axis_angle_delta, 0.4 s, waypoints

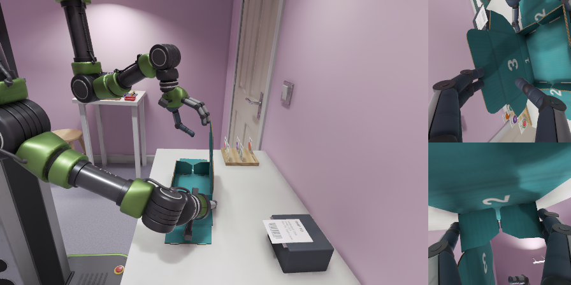R 476 -112 853, -4 84 -54, -100 1 8, 126, tips 0 -75 144, 12 71 147, -12 74 145. L 492 13 1055, 65 -35 -68, -57 36 -74, 53, tips 0 36 145, 12 -34 147, -12 -34 146. Base. Camera 455 -699 1304, 12 91 -39, 99 -10 7

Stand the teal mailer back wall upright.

right position: -0.1 0.1 -0.4; rotation: -0.38 0.91 -0.16 0.4; gripper: 11.6; thumb: 0.0 0.8 0.3; index: 0.0 -0.8 0.2; middle: 0.0 -1.0 0.3
left position: 0.7 -0.8 2.4; rotation: -0.42 -0.26 0.87 7.9; gripper: 5.5; thumb: 0.0 0.1 0.0; index: 0.0 -0.1 0.0; middle: 0.0 -0.1 0.0
base: 0.0 0.0 0.0
